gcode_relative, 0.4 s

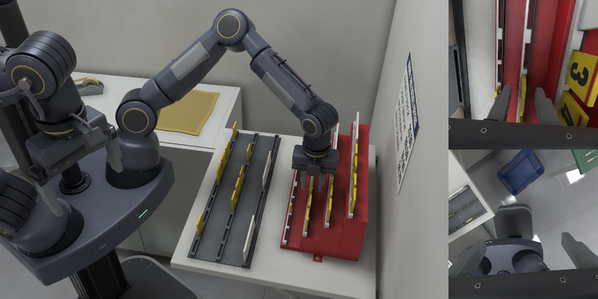R 377 -147 476, 0 0 -100, 0 -100 0, 110. L 508 385 109, 0 0 -100, 90 43 0, 34. Base. Camera 886 -371 978, -50 56 -66, 77 63 -6

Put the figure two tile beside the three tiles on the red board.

T2 G91 G1 X-5.8 Y-3.4 Z34.2
